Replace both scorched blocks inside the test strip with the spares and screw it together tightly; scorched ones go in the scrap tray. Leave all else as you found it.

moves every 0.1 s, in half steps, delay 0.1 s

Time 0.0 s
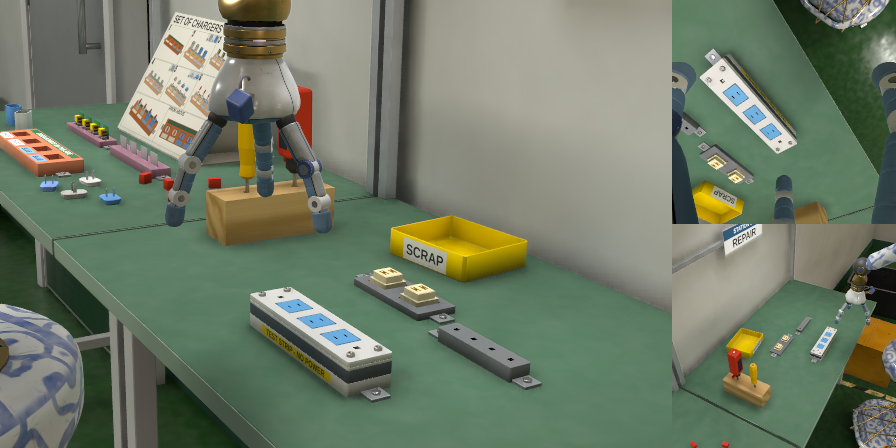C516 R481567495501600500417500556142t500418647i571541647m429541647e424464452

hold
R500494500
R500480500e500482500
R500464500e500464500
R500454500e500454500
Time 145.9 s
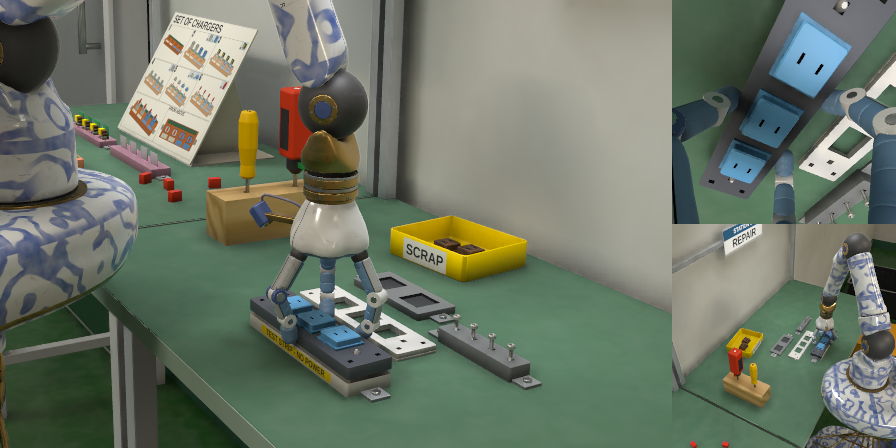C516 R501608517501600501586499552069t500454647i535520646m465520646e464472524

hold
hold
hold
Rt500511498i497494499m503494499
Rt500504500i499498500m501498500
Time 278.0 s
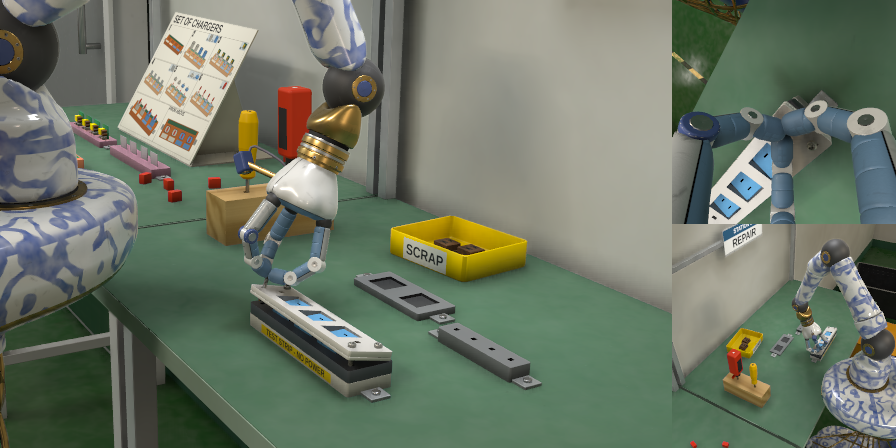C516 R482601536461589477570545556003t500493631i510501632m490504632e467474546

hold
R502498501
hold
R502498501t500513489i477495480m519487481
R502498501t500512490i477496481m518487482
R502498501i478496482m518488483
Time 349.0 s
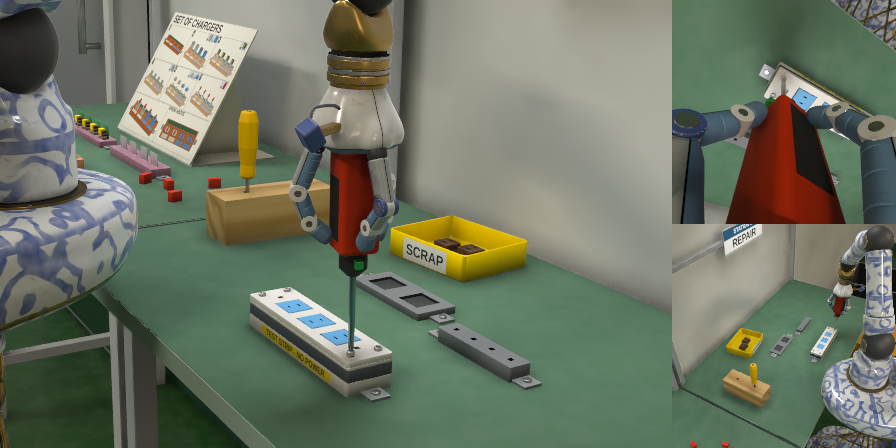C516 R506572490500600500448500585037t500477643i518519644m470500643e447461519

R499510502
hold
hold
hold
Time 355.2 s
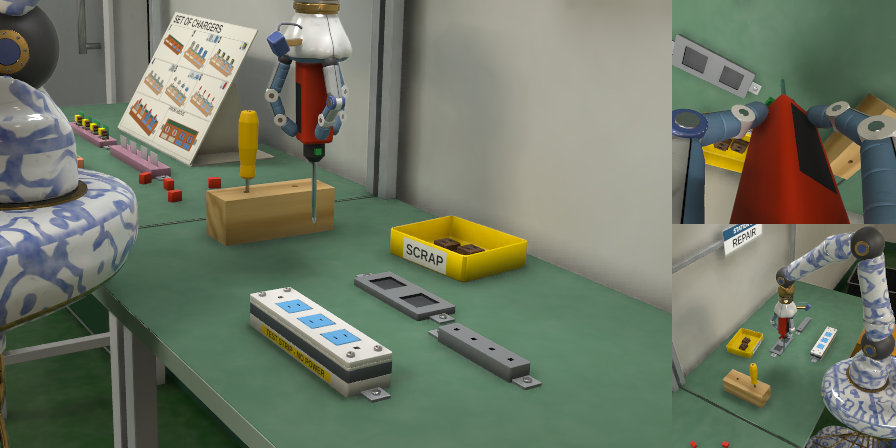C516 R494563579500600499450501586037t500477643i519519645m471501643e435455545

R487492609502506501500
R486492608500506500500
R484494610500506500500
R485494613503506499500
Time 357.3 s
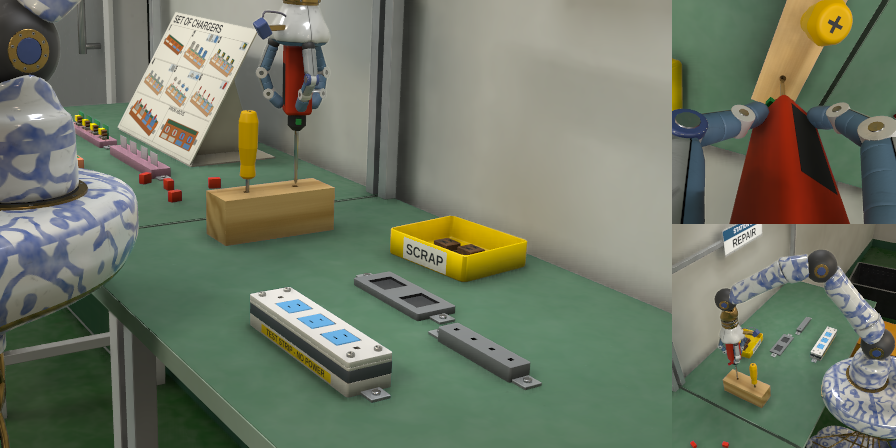C516 R486565638497600499458499591037t500478643i518520645m470500643e448471575

R500512500
hold
hold
hold
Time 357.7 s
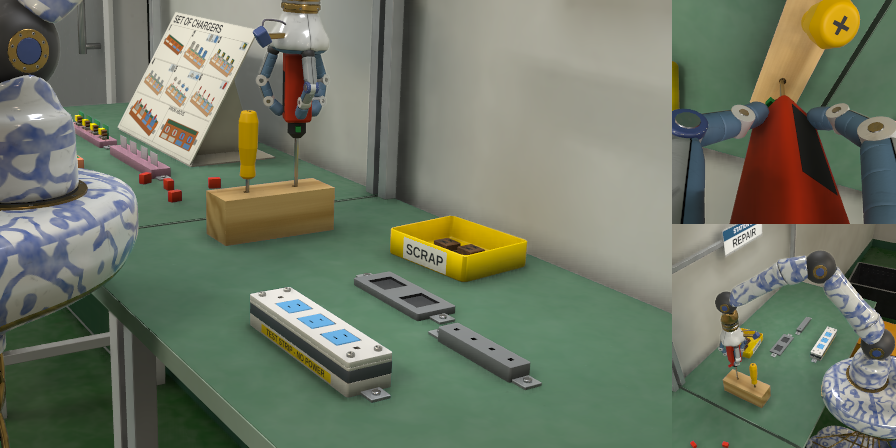C516 R486568638497600499458499591037t500478643i518520645m470500643e448472575

hold
R500508500
R500518500
R500524500
R500534500
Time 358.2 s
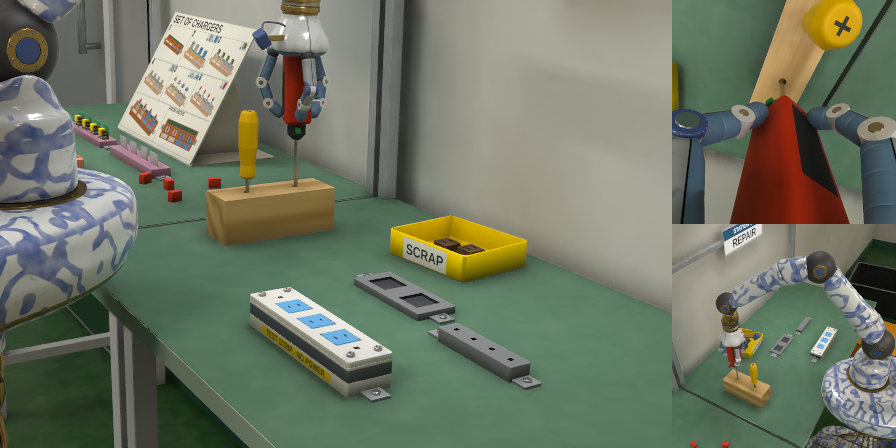C516 R486568638497600500458499591037t500478643i518520645m470500643e449472576

R500546500i472474477m540494479
R502544501
R499526497
R499524497
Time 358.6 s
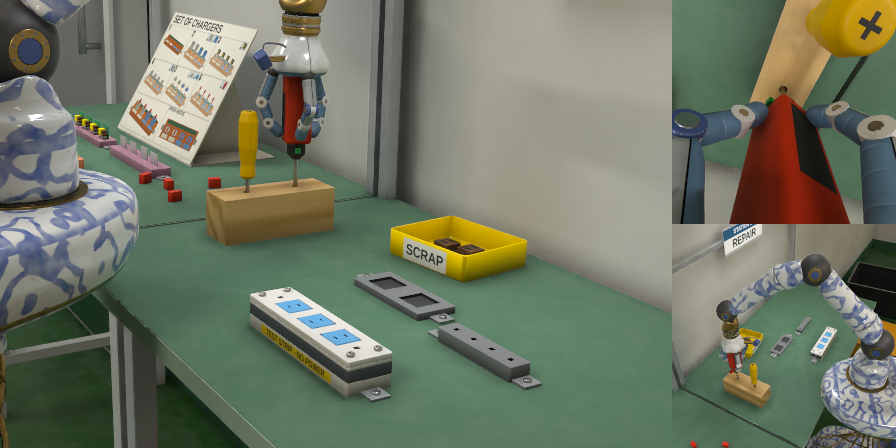C516 R486577638497600499458499591036t500477643i519518645m471501643e450474578

R500522500i470476476m540493478
R498514499
R498506499
hold
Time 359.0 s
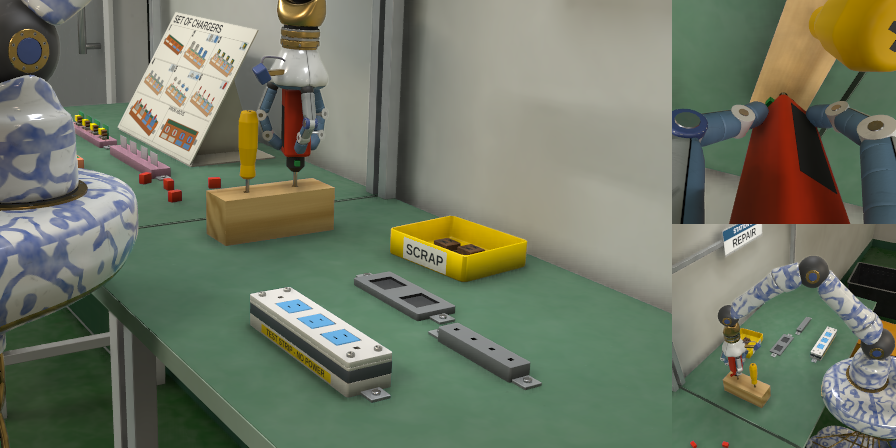C516 R486581638497600499458499591036t500477643i519518645m471501643e452476579

Ri469477476m539492478
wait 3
R500498500t500511495i483487490m520493491
Rt500501500i499500500m501500500
Rt500499500i501500500m500501500
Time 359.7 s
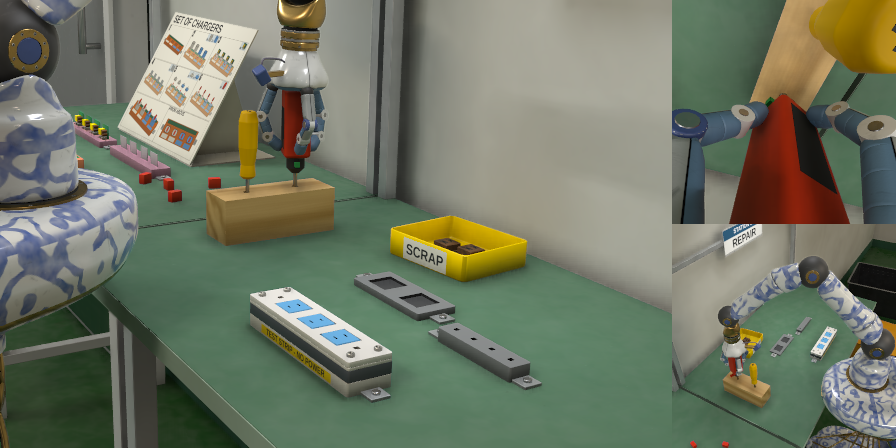C516 R486582638497600499458499591037t500477643i519519645m470500643e452476579

Rt500499500i501500500m500501500
Rt500499500i501500500m500501500
Rt500498500i501501500m499501500
Rt500489501i511503500m495510501
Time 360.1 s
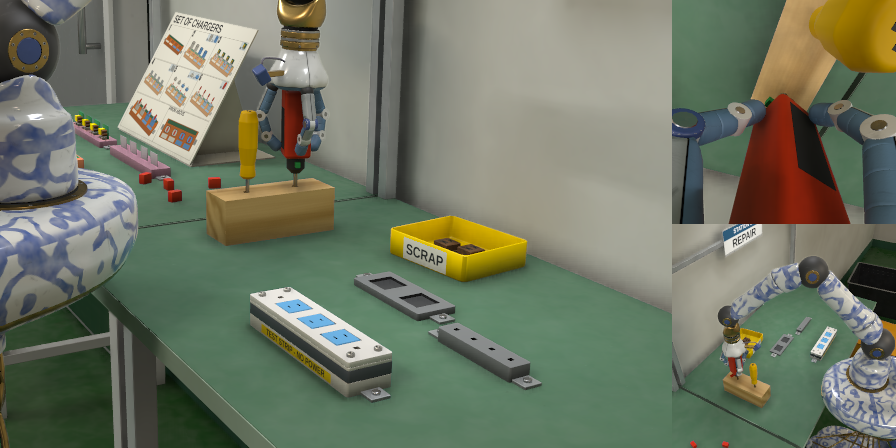C516 R486582638497600499458499591042t500474644i521520646m468501644e452476579

Rt500484502i514502500m492513502
Rt500488502m495514502
Ri506499501m500511502
hold
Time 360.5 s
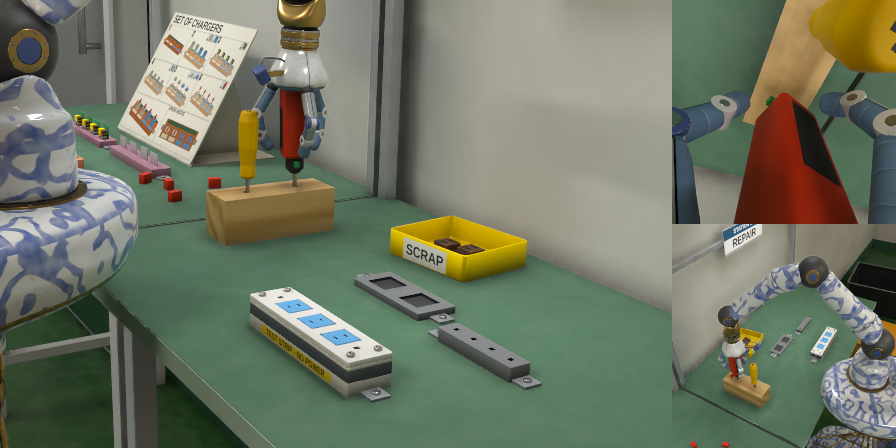C516 R486581638497600499458499591065t500460646i534522646m462515646e452476579

Rt500499501
hold
Rm501501500
hold
R500498500
R500484500
R500460500
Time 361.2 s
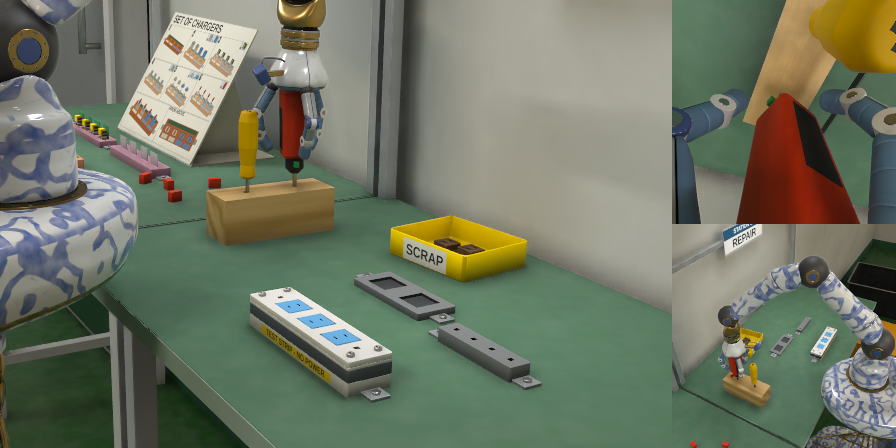C516 R486581638497600499458499591066t500459647i535521647m465521647e452476579

R500438500
R500420500
R500414500
R501420498
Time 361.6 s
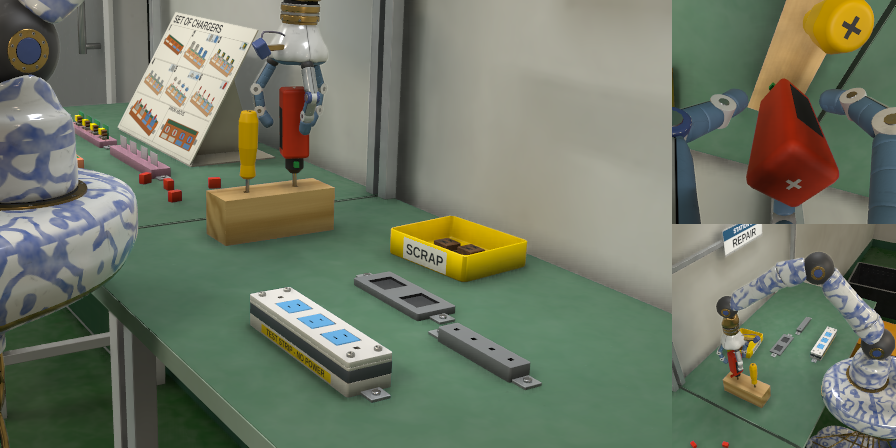C516 R486569638497600500458499591066t500459647i535521647m465521647e449472576

R500434500
R500448500
R500468500
R500486500
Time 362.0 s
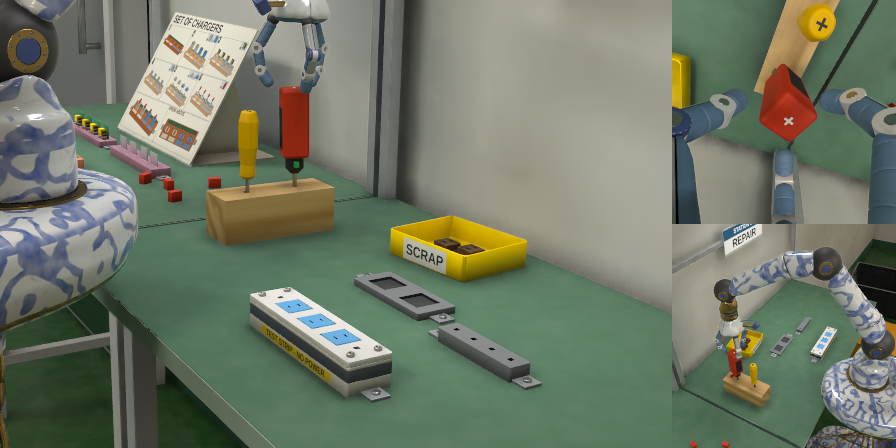C516 R486555638497600500458499591066t500459647i535521647m465521647e446468573

hold
hold
hold
hold
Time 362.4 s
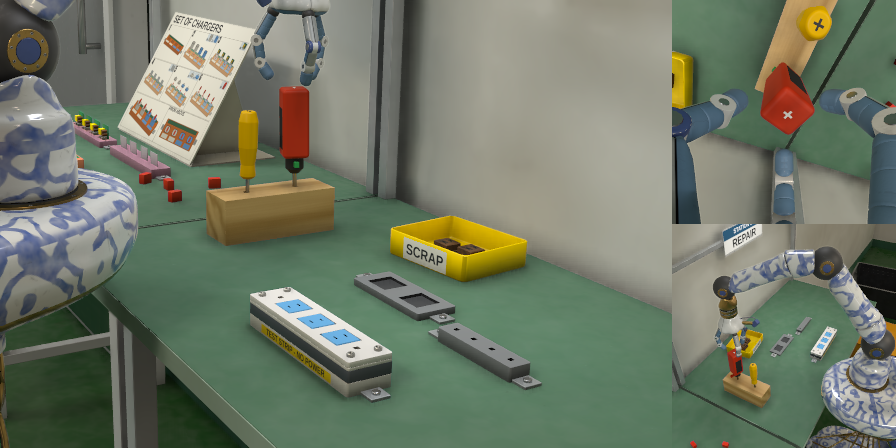C516 R486553638497600499458499591066t500459647i535521647m465521647e445468572

hold
hold
hold
hold
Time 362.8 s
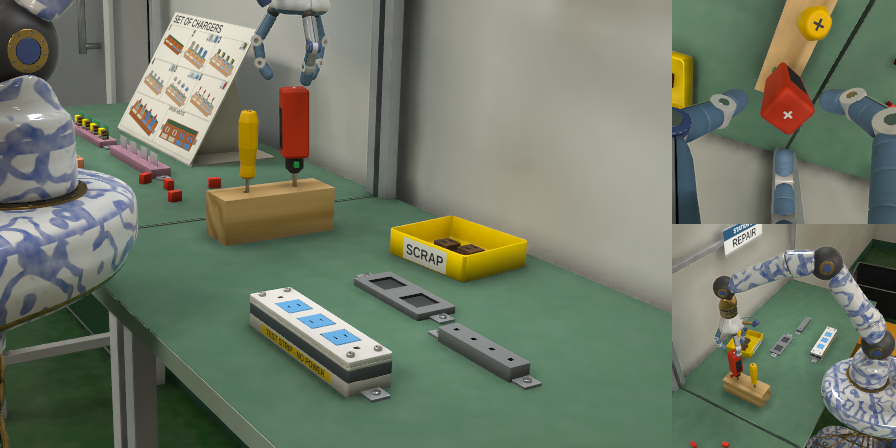C516 R486553638497600499458499591066t500459647i535521647m465521647e445468572

hold
hold
hold
hold
